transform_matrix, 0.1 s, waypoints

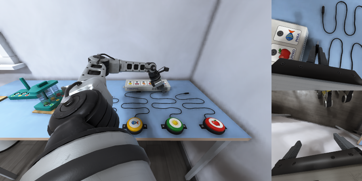R 342 -316 263, 0 0 -100, 0 100 0, 110. L 497 484 33, 51 -20 -84, -43 -90 -5, 11. Base. Head 64 33. Camera 79 80 390, 37 75 -54, 90 -44 0
right matrix: -1.000 0.001 0.000 0.342 0.001 1.000 0.000 -0.316 0.000 0.000 -1.000 0.263; gripper: 0.110
left matrix: 0.746 -0.427 0.511 0.497 -0.382 -0.903 -0.197 0.484 0.546 -0.049 -0.837 0.033; gripper: 0.011
base: 0.000 0.000 0.000
head: 1.118 0.576

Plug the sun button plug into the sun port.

right matrix: -1.000 0.001 0.000 0.341 0.001 1.000 0.000 -0.316 0.000 0.000 -1.000 0.263
left matrix: 0.662 -0.600 0.448 0.474 -0.632 -0.769 -0.097 0.492 0.403 -0.219 -0.889 0.076; gripper: 0.000
base: 0.000 0.000 0.001
head: 1.100 0.573
